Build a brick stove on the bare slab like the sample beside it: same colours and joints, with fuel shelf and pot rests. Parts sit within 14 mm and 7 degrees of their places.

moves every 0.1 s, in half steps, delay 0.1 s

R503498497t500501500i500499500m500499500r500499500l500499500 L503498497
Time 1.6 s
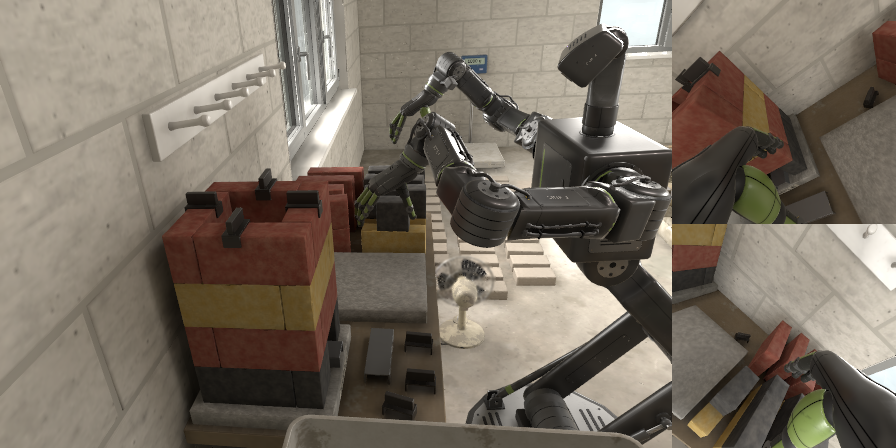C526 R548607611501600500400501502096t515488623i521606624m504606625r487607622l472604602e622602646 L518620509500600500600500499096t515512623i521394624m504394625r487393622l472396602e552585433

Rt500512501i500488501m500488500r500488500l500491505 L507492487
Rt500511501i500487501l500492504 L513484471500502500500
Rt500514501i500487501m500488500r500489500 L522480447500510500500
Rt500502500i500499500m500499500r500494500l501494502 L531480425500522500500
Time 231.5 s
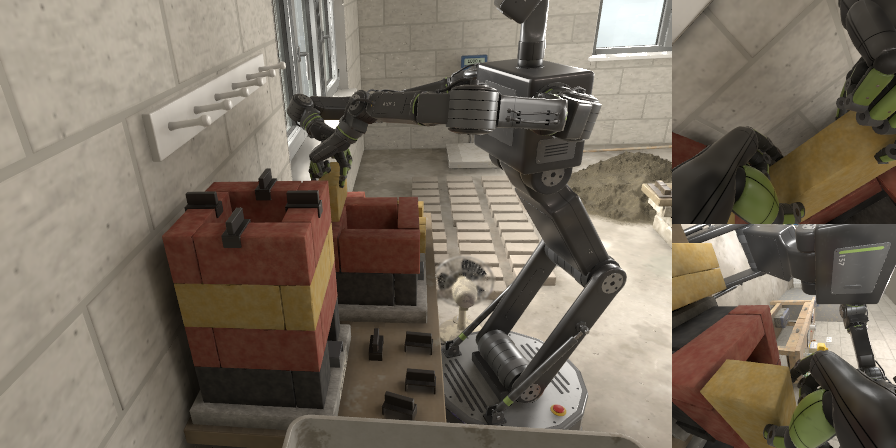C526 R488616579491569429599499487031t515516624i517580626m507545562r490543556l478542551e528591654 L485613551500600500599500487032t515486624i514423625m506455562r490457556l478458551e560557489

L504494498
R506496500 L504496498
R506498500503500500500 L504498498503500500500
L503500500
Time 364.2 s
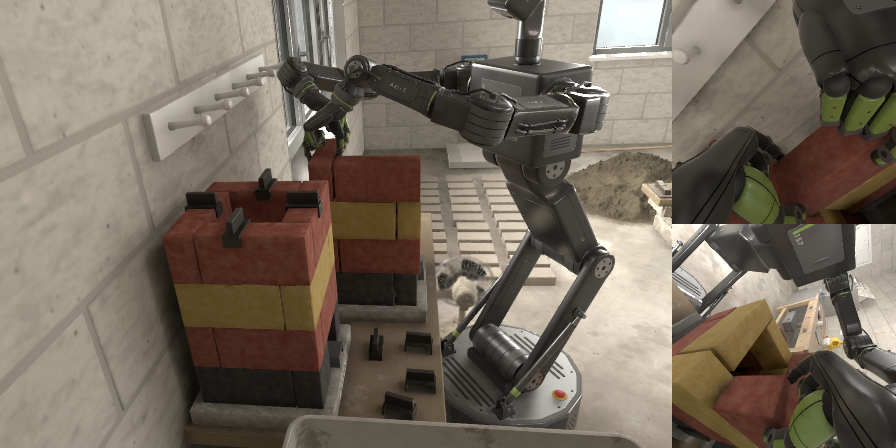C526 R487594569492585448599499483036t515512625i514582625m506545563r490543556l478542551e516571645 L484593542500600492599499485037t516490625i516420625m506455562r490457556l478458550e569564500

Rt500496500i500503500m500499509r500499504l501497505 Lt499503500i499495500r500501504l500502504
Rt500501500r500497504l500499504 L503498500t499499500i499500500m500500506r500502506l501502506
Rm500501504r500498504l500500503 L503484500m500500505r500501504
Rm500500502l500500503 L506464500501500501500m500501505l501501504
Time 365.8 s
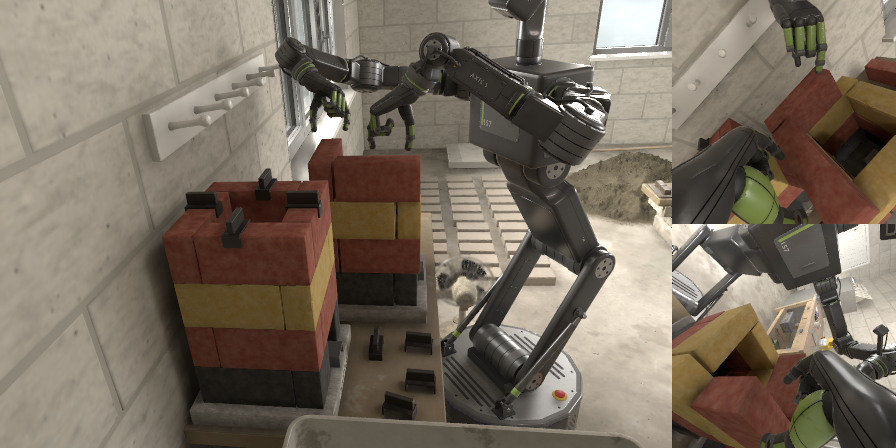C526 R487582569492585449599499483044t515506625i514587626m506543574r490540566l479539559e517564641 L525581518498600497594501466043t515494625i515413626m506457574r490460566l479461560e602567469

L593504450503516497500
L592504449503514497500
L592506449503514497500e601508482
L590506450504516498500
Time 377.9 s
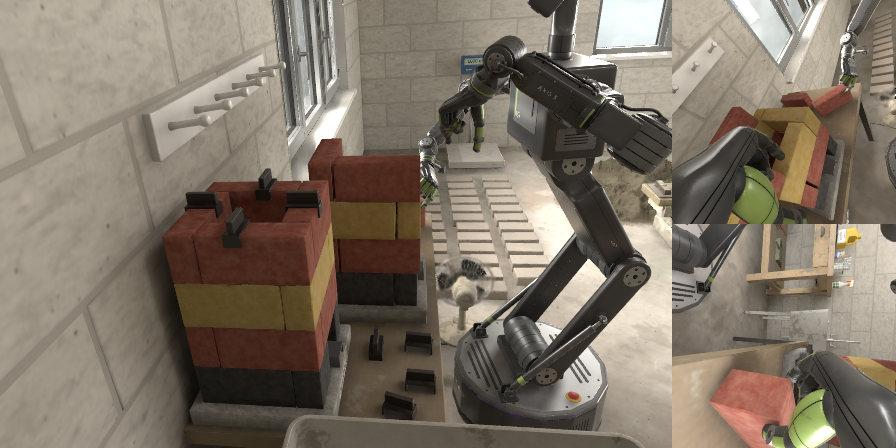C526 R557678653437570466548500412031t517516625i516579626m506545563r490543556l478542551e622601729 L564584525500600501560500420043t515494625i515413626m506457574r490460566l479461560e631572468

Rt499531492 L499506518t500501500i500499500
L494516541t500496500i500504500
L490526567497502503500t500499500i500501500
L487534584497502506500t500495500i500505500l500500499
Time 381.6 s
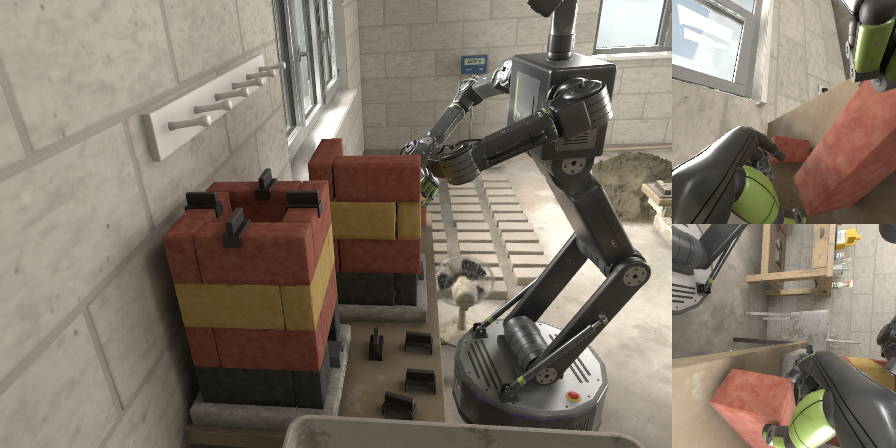C526 R558677654438570465548499412031t517516625i516579626m506545563r490543556l478542551e622600730 L524666636460589479547500412042t515493625i515414626m506457574r490460566l478461560e569607551

hold
L503498497
L503510494499496501500
L505522491499494501500
L507534493
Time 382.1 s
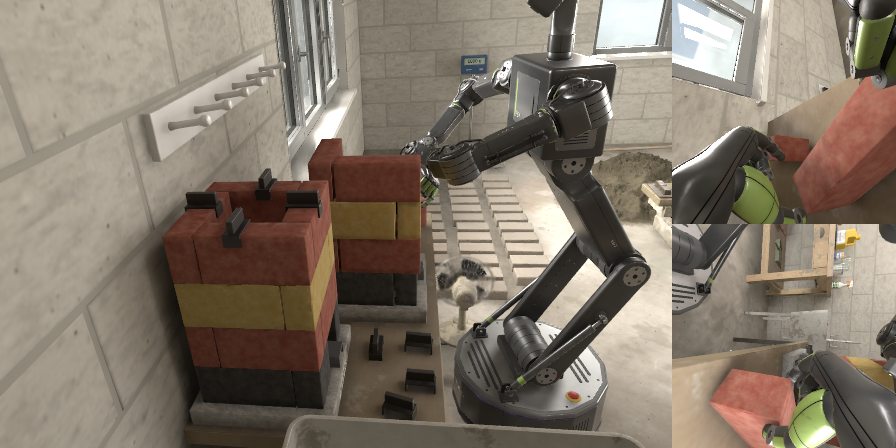C526 R558677654438570465548499412031t517516625i516579625m506545563r490543556l478542551e622600730 L523667635460589478548500412042t515493625i515414626m506457574r490460566l478461560e570607551

L505540494500498500500e517532508
L504536496e519534509
L503526497e516526507
L503512497
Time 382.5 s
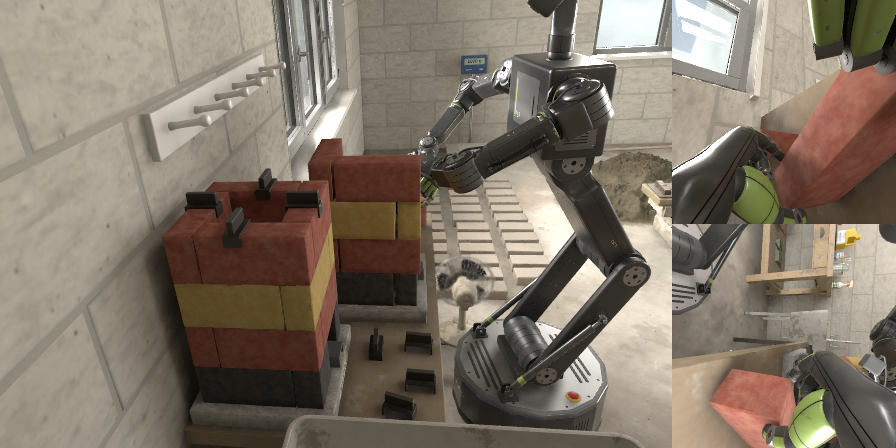C526 R558677654438570465548499412031t517516625i516579626m506545563r490543556l478542551e622600730 L524675634461589477550499413042t515493625i515414626m506457574r490460566l478461560e573614552

hold
L501498499
L501498499
Rt497531492 Lt500496500i500504500
hold
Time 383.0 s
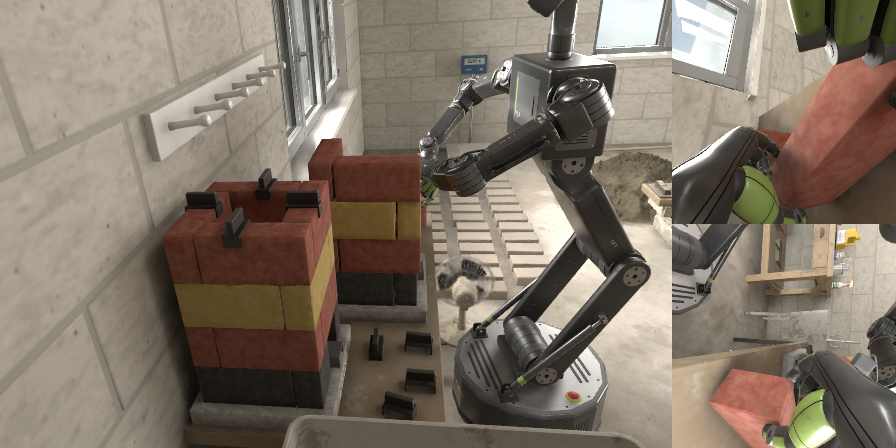C526 R558677654438570465548499412031t517516625i516579626m506545563r490543556l478542551e622600730 L524677634460589477550500413042t515492625i515414626m506457574r490460566l478461560e574615552

Li500504500
Lt500497500i500504500
Lt500497500i500504500
Lt500497500i500505500
Lt500497500i500499500
Lt501491499i501510499m500500499r500500499l501500499
Lt502479497i502521496m500500497r500500497l501500497
Lt502471493i503531492
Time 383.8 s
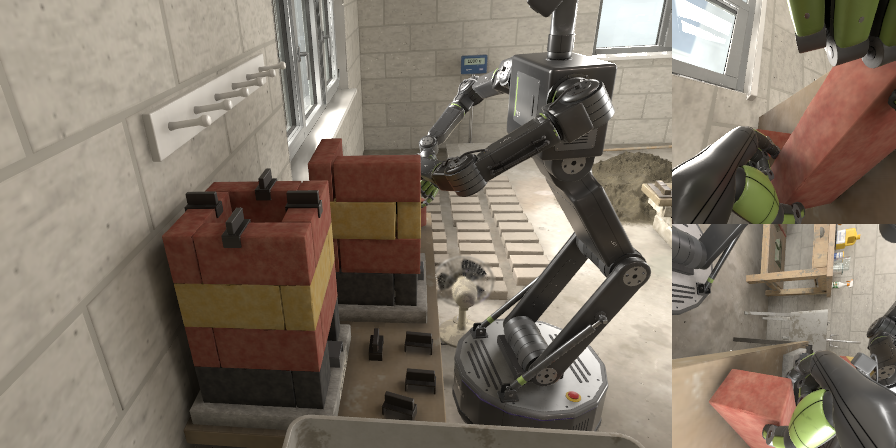C526 R558677654438570465548499412031t517516625i516579625m506545563r490543556l478542551e622600730 L524677634460589477550500413032t515486625i515420626m506457573r490460565l479461560e574615552

L503496497m500500497r500500497l501500497
R498488496 L503490497t502469493i503532492m500500497r500500497l501500497
R498480496 L501482499m500500497
R500468497 L503470500t502470493m500500497r500500497l500500498
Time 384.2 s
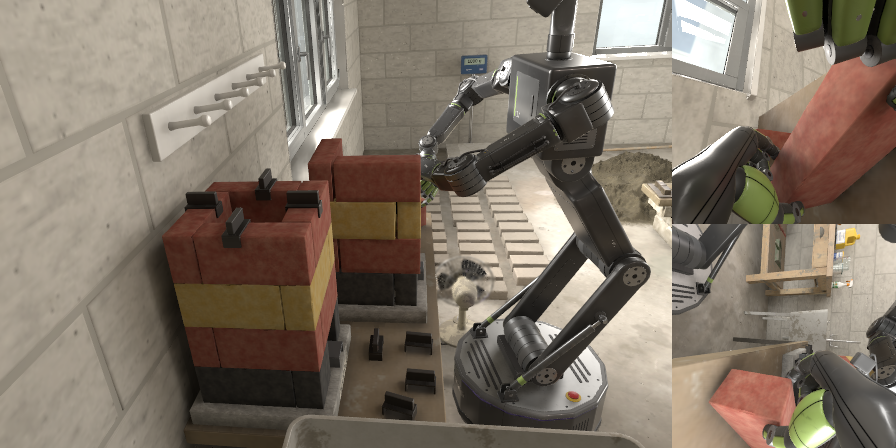C526 R557677654437570465548499412031t516516625i516579626m506545563r490543556l478542551e622600730 L524677634461589477550499413031t515485624i514422625m506457569r491460561l480461556e574615552

R503460497 L504456501501500501500m500500497r500500497l500500498
R504456498 L506450503
R503456497 L507446501m500500497r499499498l500499498
R503470497 L504462501
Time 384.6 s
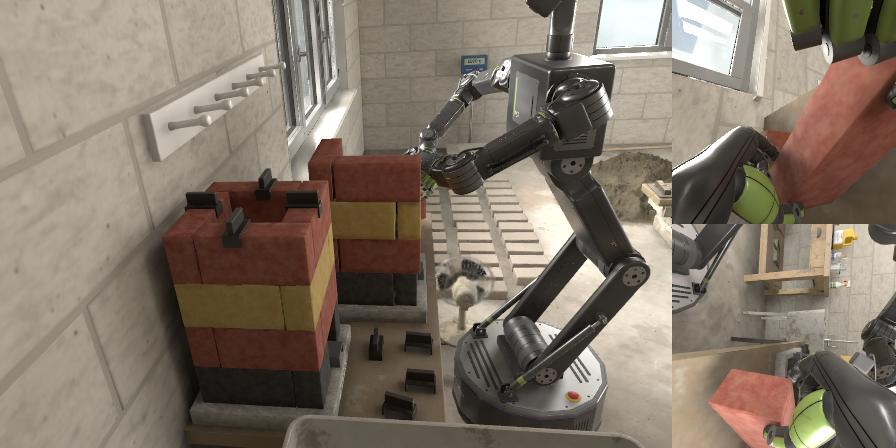C526 R557670654437570466548499412031t516516625i516579626m506545563r490543556l478542551e623596731 L524670634460589477550500413031t515486625i514422625m506457566r491460558l479461553e572613550

L504480501
Lm500499499r500499499l500499499
hold
R503490497 L506488500
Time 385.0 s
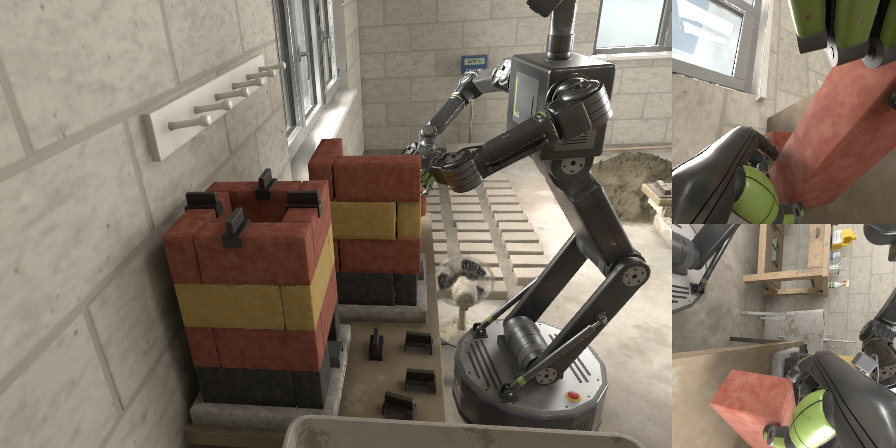C526 R557668654437570466548499412031t516516625i516579626m506545563r490543556l478542551e623594732 L524667634460589477550500413031t515486625i514422625m506456564r490459557l478459552e571611550

R503474494 L504474498t501469492m500499499r500498499l500499499
R501456493 L503454494
R501436487501496501500 L502432486501496499500
R501420482500492500500 L505416477503492497500e482464481
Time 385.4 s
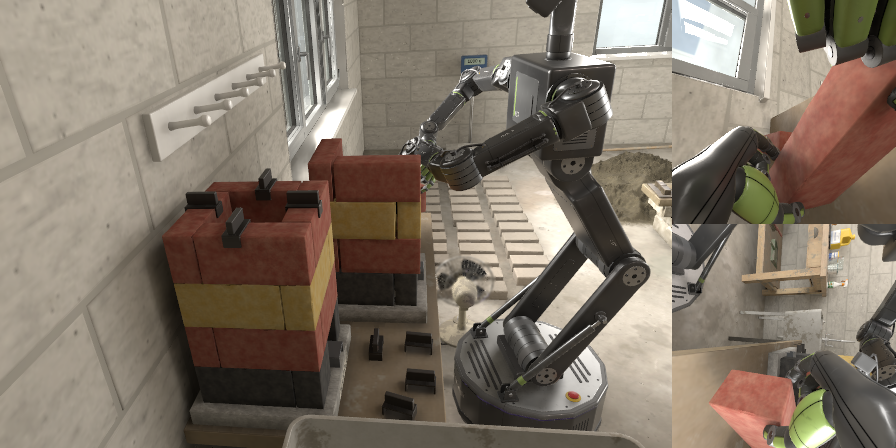C526 R557662653437570465548500412031t516516625i516579626m506545563r490543556l478542551e624592732 L524662633461589477550500413032t515486625i514422625m506455563r490457556l478458551e571610549

R498406482500488500500e492472503 L506404470504488496500e481456477
R497400483501484499500e487476502 L507398466504484493500e484454479
R492398485501480499500e483486498 L506394464505480491500e485454481
R491400486503478497500e474494495 L506396462507478493500e488458483
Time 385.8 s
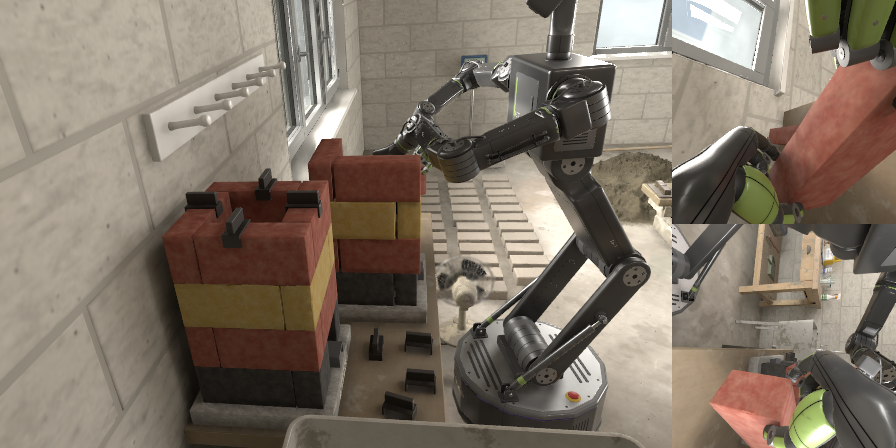C526 R556643649442571460556500417031t516516625i516579625m506545563r490543556l478542551e623586733 L525643626467591476558500418032t514486624i514422625m506455563r490457556l478458551e567602543

R491398486503478497500 L506396462507476493500e489458482
R492398485501478499500 L509396461507476490500e490452485
R492398485501478499500 L509394461508476491500e490448488
R492398485503478497500 L509394461508476491500
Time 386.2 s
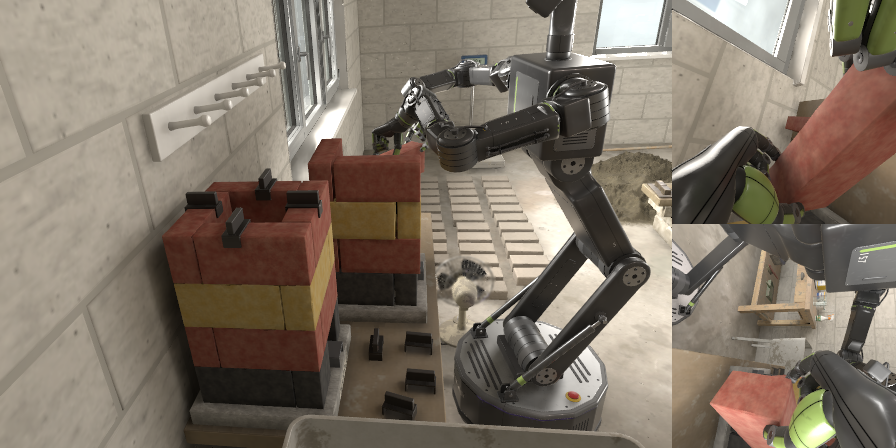C526 R553622646451573452569500428031t516516625i515579625m506545563r490543556l478542551e617585732 L527622619477594477571500429032t514486624i514422625m506455563r490457556l478458551e565593538

R491400483503478497500 L507394460508476491500
R489400482501478499500 L508396459510476493500
R489402476503478500500 L508398453508476494500e498438479
R490408466503478500500e421482456 L508404445508476494500e502430466
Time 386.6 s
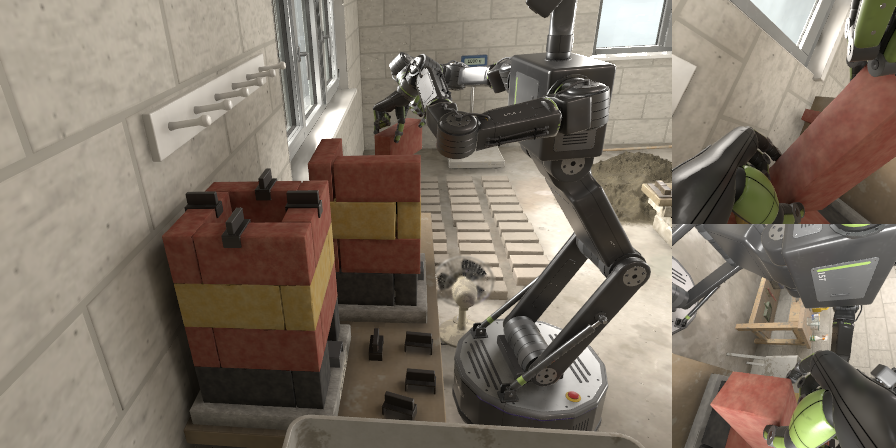C526 R550602643461575446580499440031t515516625i515579625m506545563r490543556l478542551e603586727 L529601611486597480581500442032t515486624i514422625m506455563r490457556l478458551e564583535

R490424447504478498500e416480446 L507418428510476493500e508450450
R490444431503478497500e417484436 L508438409511476494500e518476440
R489466418501478499500e421490429 L508462398511476494500e523498426
R486480413503478500500e426492423 L507478392510476495500t500468492e530508421
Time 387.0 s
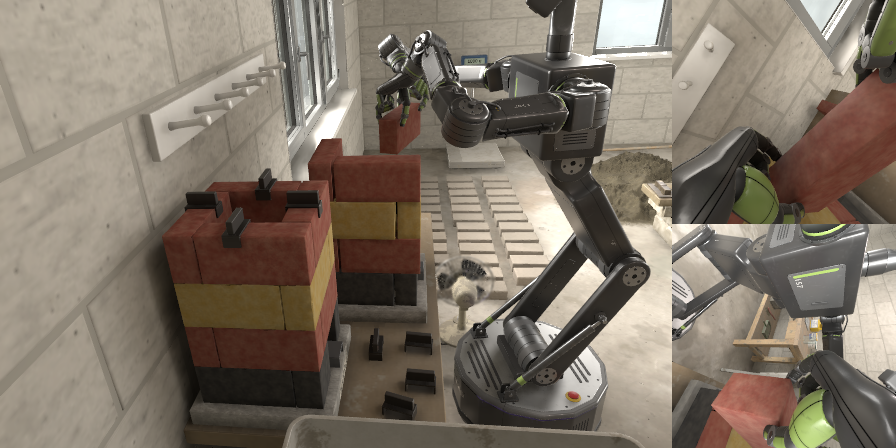C526 R547588630471576442589499455031t515516625i515579625m506545563r490543556l478542551e585582715 L531588595492599486590500456032t515486624i514423625m506455563r490457556l478458551e566573525

R485490410503478500500e432492418 L507488392510476495500e534514420
R485494410503478500500e439490413 L507490392510476495500e540516419
R487494408503478500500e444488407 L510490392510476495500e547518420
R487494408503480500500e450486401 L510492392511478497500e555516420
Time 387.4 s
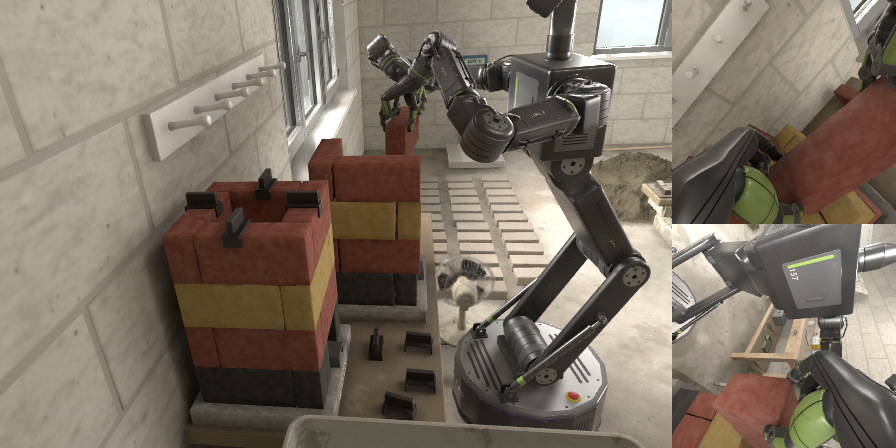C526 R543587610482578441595499470031t515516625i515579625m506545563r490543556l478542551e570580698 L533587573497600492596500471032t514486624i514423625m506455563r490457556l478458551e573576507

R488496407503482500500e458486398 L509492391511480497500e560512424
R490496406500484500500e467480401 L507492392508482497500e563508430
R494500412500488500500 L504494402504488498500
R499502425 L500498415503492500500
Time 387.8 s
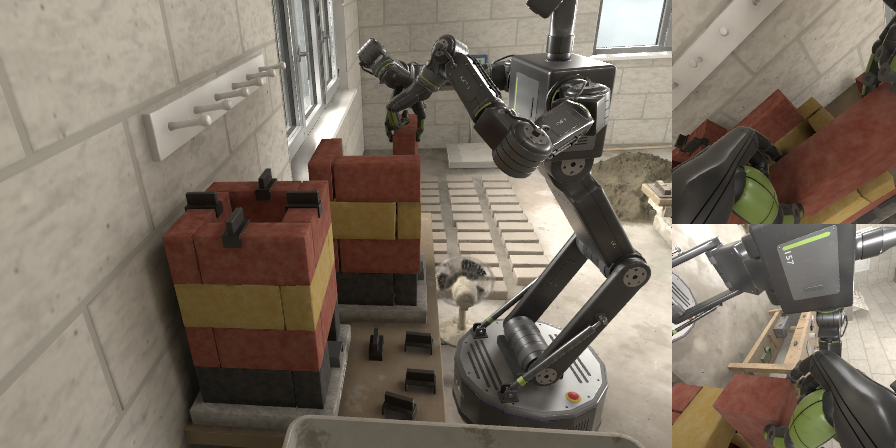C526 R540587589490580440598499482031t515516625i515579625m506545563r490543556l478542551e561577676 L535587551500600499599500484032t514486624i514423625m506455563r490457556l478458551e586579491

R501510452499498501500 L499506442
R502514477 L499512469
R503510497 L500504489
R502500507 L500494497
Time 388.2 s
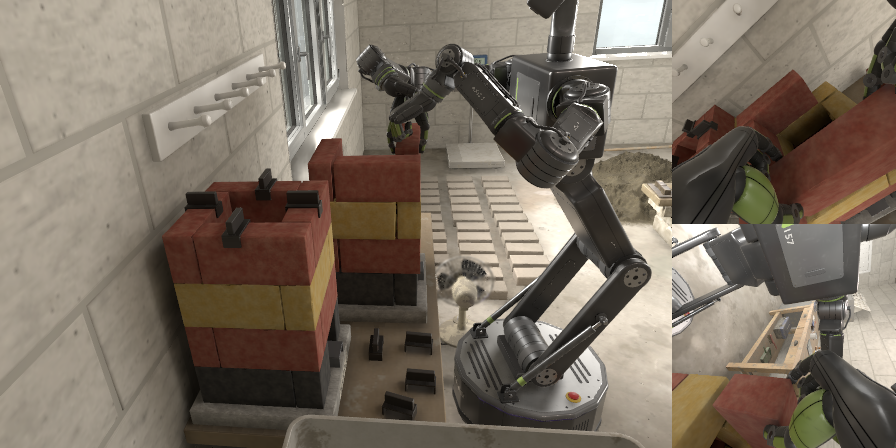C526 R540590578490580441599500484031t515516625i514579625m506545563r490543556l478542551e559576665 L534590540500600500599500486032t513486624i514423625m506455563r490457556l478458551e595581483

hold
hold
R504496504 L501492496
R503500506497498500500 L501494496
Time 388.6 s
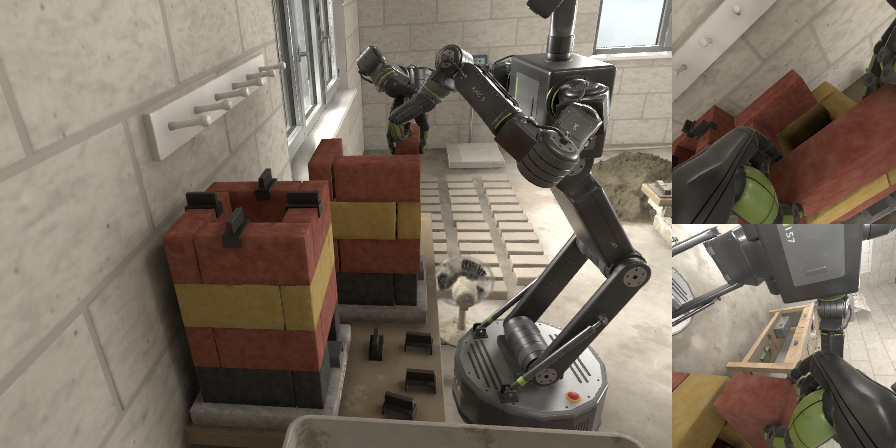C526 R540591578490580440599500484031t515516625i514579625m506545563r490543556l478542551e559577665 L534590540500600500599500486032t513486624i514423625m506455563r490457556l478458551e596581483

R500504508 L501496499497496500500
R499506510497496500500 L500496500497494500500
R499506510497496500500 L500496500
R500504508497496500500 L501498499497496500500
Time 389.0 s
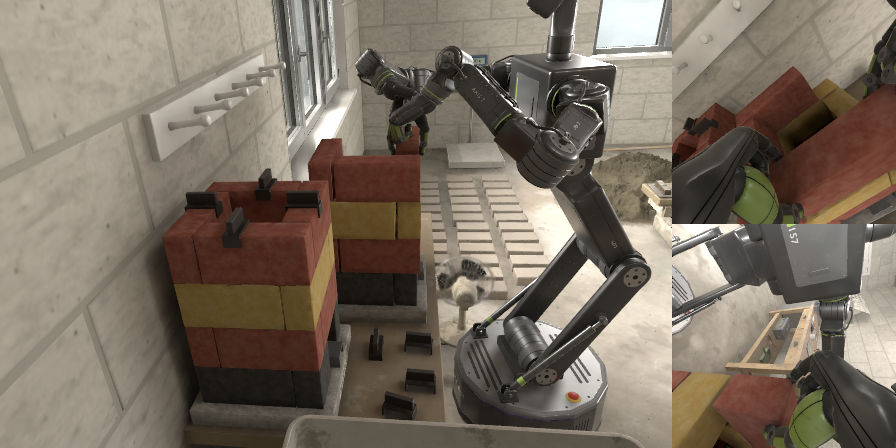C526 R539592578492579439599499485031t515516625i514579625m506545563r490543556l478542551e559578664 L534591540500600498599499488032t513486624i514423625m506455563r490457556l478458551e595581483

R502504507497496500500 L503498497
R503506506 L503500497499496501500
R504506507 L501502499
R503508508 L501502499
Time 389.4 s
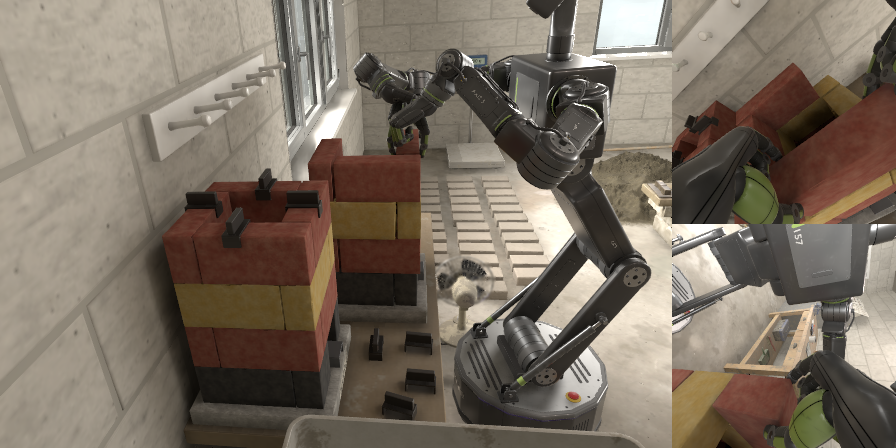C526 R539594578493578438599499487031t515516625i515579625m506545563r490543556l478542551e559579664 L535593539500600497599500489032t513486624i514423625m506455563r490457556l478458551e596582483

R502508507 L501506499
R503490506 L501490501
L500490500
hold
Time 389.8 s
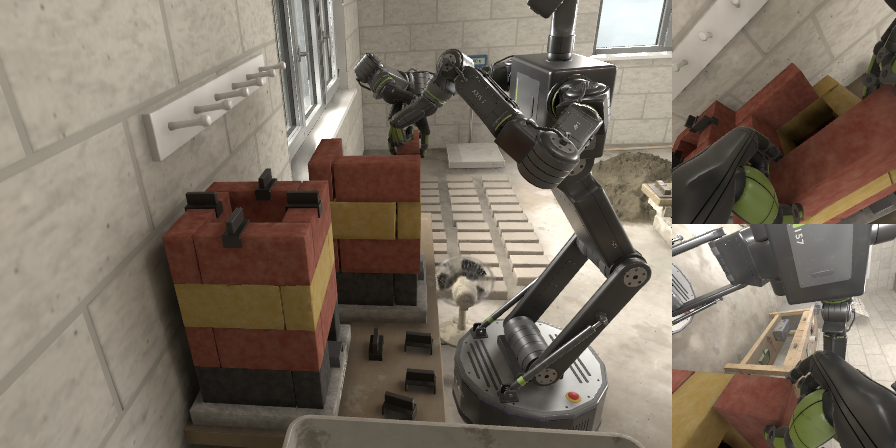C526 R539594578493578438599499487031t515516625i515579625m506545563r490543556l478542551e559580664 L535593540500600497599500489032t513486624i514423625m506455563r490457556l478458551e595582483

hold
hold
hold
R504492504500500500500 L503492500500500500500
hold
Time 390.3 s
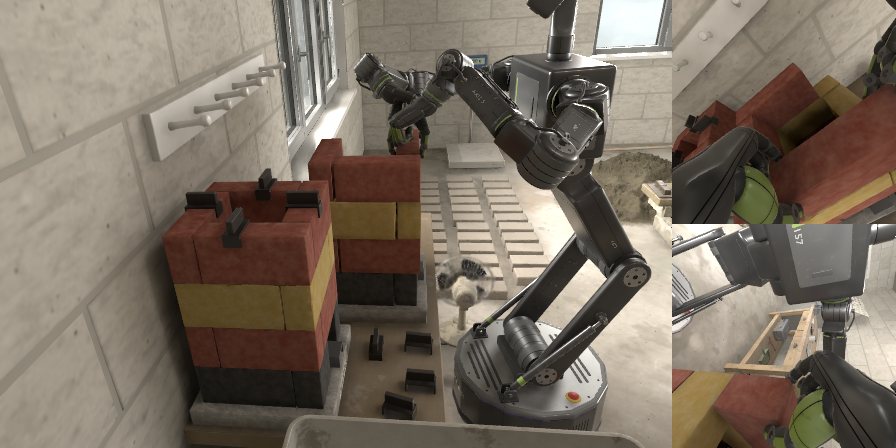C526 R539594578492578438599499487031t515516625i515579625m506545563r490543556l478542551e559580664 L535593540500600497599500489032t513486624i514423625m506455563r490457556l478458551e595582483

hold
hold
Rt498529493 Lt502470493i505529492
R504498504t499514498i502485498 L501498501t501485498i503514498
R504498504t500499500i500501500 Lt500501500i499500500
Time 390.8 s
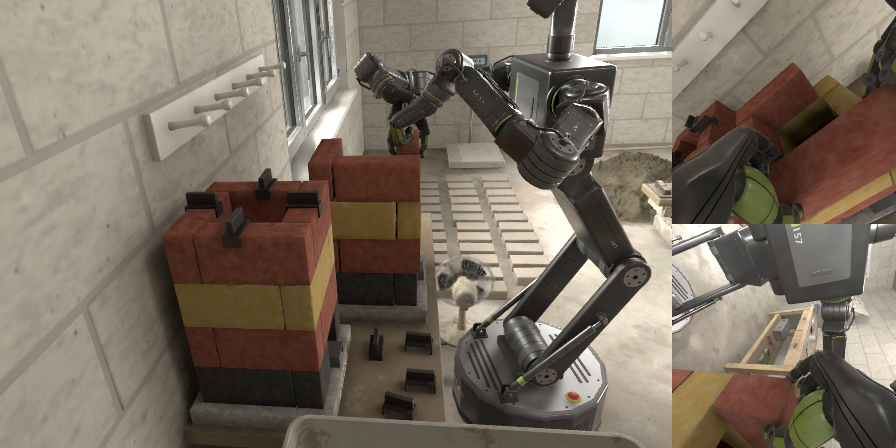C526 R539594578492578438599499486031t515516625i515579625m506545563r490543556l478542551e559580664 L535593539500600497599500489032t513486624i515423626m506455563r490457556l478458551e596582483

Rt500498500i500502500 Lt499502500i498498500
Rt499496500i499504500 Lt499504500i498496500
Rt499490500i499509500m500499503r500498502l500499502 Lt500509499i500490499m500501503r500501502l500501502
Rt499491499i500508500m500499507r500499504l501498503 Lt501507500i501491500m500501506r500501504l500501503
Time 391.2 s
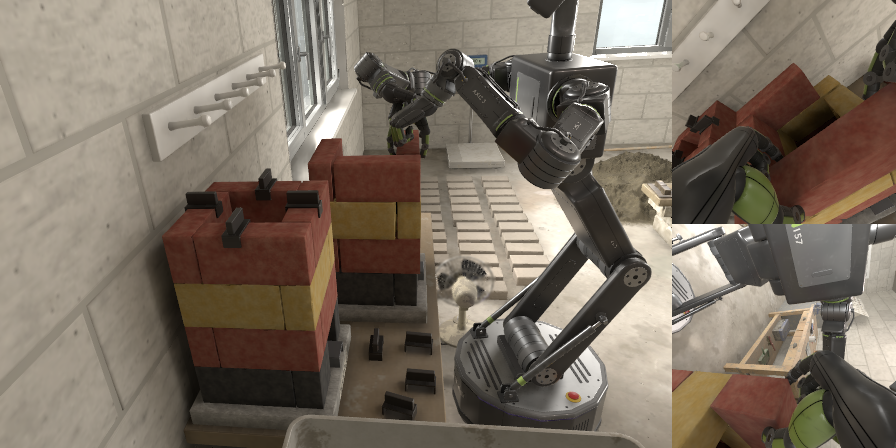C526 R539594578492578438599499487037t516512625i515583626m506545563r490543556l478542551e559580664 L535593539500600497599500489038t513490624i513419626m506455563r490457556l478458551e596582483

Rt499495500i500503500m500498507r500498507l501498505 Lt502503500i502495500m500500507r500503505l501502506
Rt500501500m500500506l500499503 Li501500500m500500506r500501506l500501504
Rm500500505r500500504 Lt501498500m500500505l500500503
Rr500500502l500500502 Lm500501504r500500504l500500502
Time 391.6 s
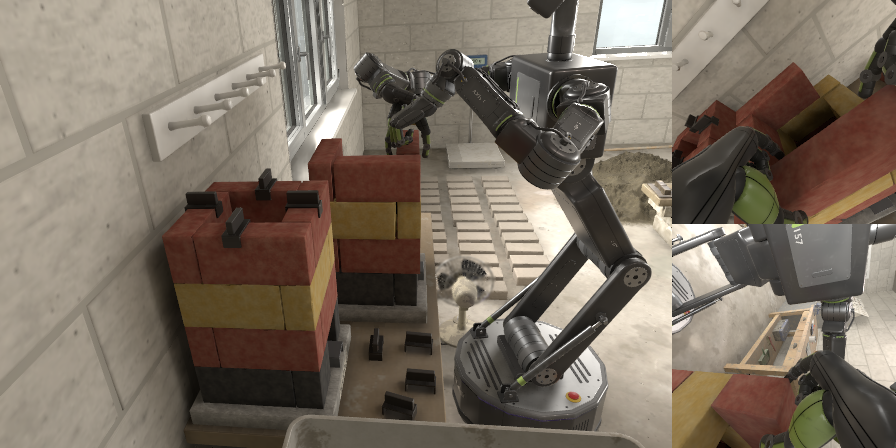C526 R539594578493578438599499487045t515506625i515588626m506543571r490541563l478540556e559580663 L535593539500600497599500489045t515495624i515413625m506456571r490460562l478460556e596582483

Rr500500502 Lt500499500
hold
Rr500500502l500500502 Lt500499500m500500501r500500501l501500501
Rr500499501
hold
Rl501500501 Ll500501501
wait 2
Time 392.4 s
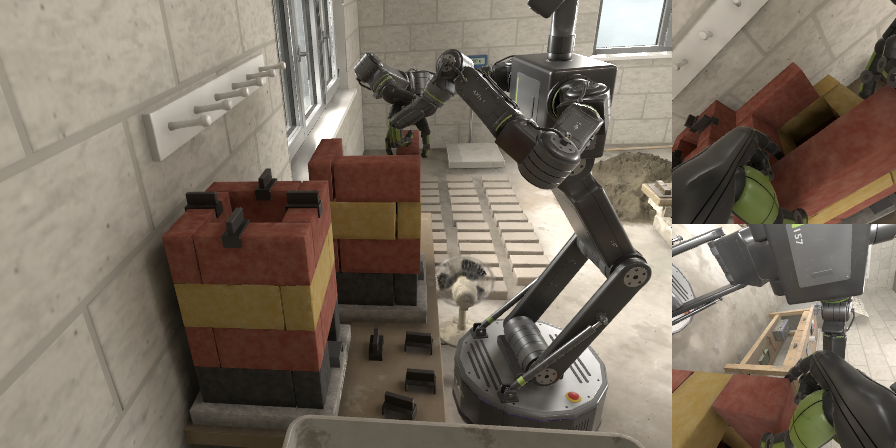C526 R539594578493578438599499487044t515507625i515587626m506543574r490540566l478539559e559580664 L535593539500600497599500489043t515493624i515413625m506457574r490460566l479460559e596582483

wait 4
R502486504 L501486501
R500466506499498501500 L501468501
R495456517499500501500 L508454497
R486460536 L521448492500504500500
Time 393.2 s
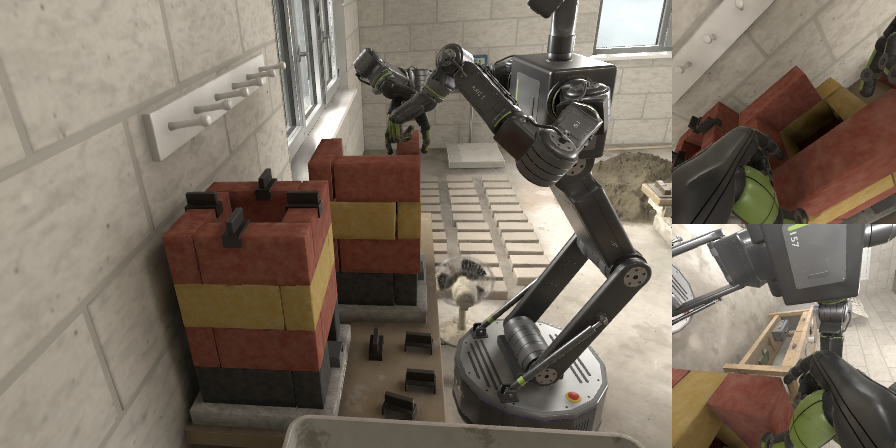C526 R538590579493578438599499487044t515507625i515587626m506543574r490540566l479539559e559578663 L535589539500600497599500489043t515493624i515413625m506457574r490460566l479461559e595581483

R471480560500508500500 L531456488500514500500
R460506578503518500500e509502555 L535474483500524500500
R456524585504528498500e514508570 L536486482501530501500
R460528581504534498500e520518573 L538494483503534500500
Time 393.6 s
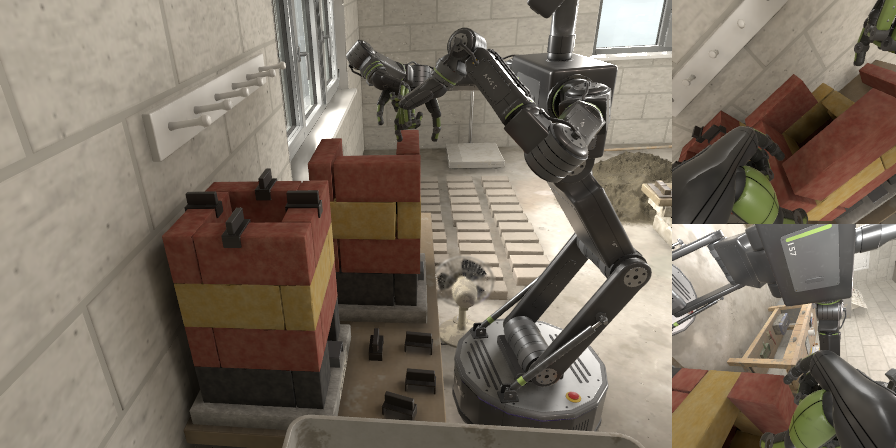C526 R531588592487579440597499478044t515507625i515587626m506543574r490540566l479539559e560576670 L541582535500600497597500477043t515493624i515413625m506457574r490460566l479461559e598578481

R463532575504538498500e521520569 L538498483501534499500
R464532571504538498500 L537498480500534500500
R466534569504538498500 L536500482501534501500
R466534569504538498500 L536500482501534499500
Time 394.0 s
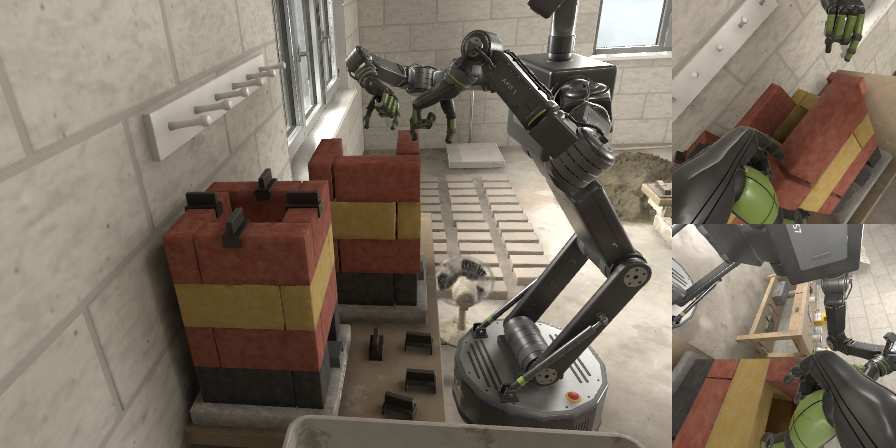C526 R522595609472581448587499451044t515507625i515587626m506543574r490540566l479539559e564580686 L549582531499600498588500452043t515493624i515413625m506457574r490460566l479461559e608579475

R463534569506538497500 L536502482501532499500
R463534569504538496500 L536504482501532499500
R464536568503538497500 L536504482501532499500
R464536568503538497500e527510539 L535504483500532500500
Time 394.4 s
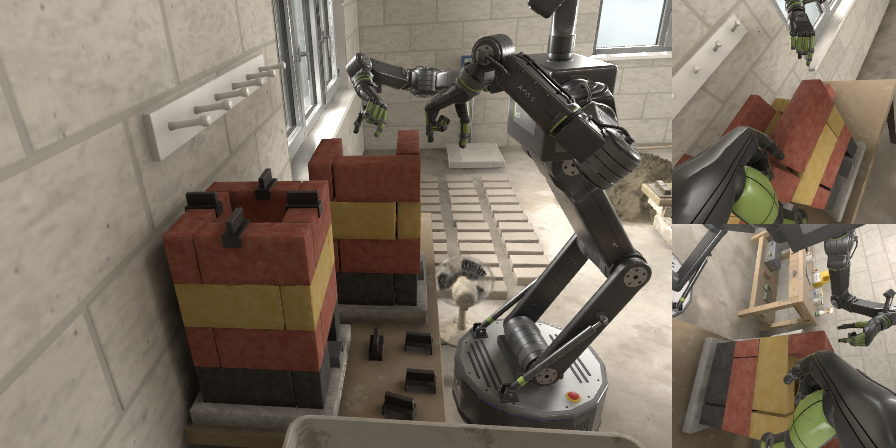C526 R513604624461583461569499428044t515507625i515587626m506543574r490540566l479539559e570584697 L556583527500600500573500432043t515493624i515413625m506457574r490460566l479461559e617579471

R466540566503538497500e527508536 L532506483500526500500
R466546564503538497500e524510530 L532504483500516500500
R467552559504538496500 L524502489501508499500
R471556555504538496500 L513500495
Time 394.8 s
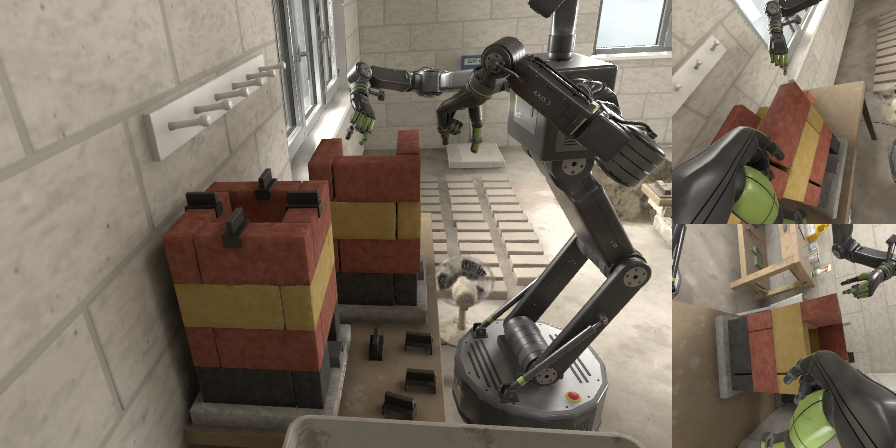C526 R504614639453585475546499411044t515507625i515587626m506543574r490540566l479539559e576586705 L563584523500600500561500421043t515493624i515413625m506457574r490460566l479461559e626578469

R472562548501538496500
R475570542501538496500
R480576536501538496500
R486578530501538496500
